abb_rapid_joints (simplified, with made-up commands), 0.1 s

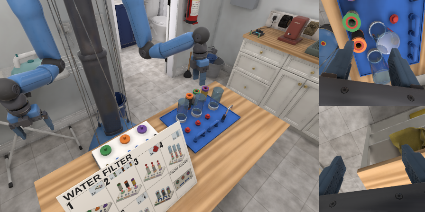R joints 25 -7 120 0 -113 -25, 351 -343 148, 0 0 -100, 0 100 0, 94. L joints 32 9 114 2 -114 -131, 435 428 215, 16 5 -99, 97 -18 15, 58. Torso joints 843. Base. Camera 973 -104 727, -63 35 -70, 47 88 2
T_ROB_R: MoveAbsJ [25.2,-7.1,119.8,0.0,-112.6,-25.1], v10, fine, tool0;
T_ROB_R: g_MoveTo 94.0;
T_ROB_L: MoveAbsJ [32.2,8.7,114.2,2.5,-113.5,-131.1], v10, fine, tool0;
T_ROB_L: g_MoveTo 58.0;
Set_torso [843.0];
Set_base [0.0,0.0,0.0];

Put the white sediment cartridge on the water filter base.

T_ROB_R: MoveAbsJ [25.1,-7.0,119.7,-0.1,-112.6,-25.1], v10, fine, tool0;
T_ROB_L: MoveAbsJ [36.4,9.0,108.1,1.0,-113.0,-130.8], v400, fine, tool0;
Set_base [0.0,-0.1,0.0];
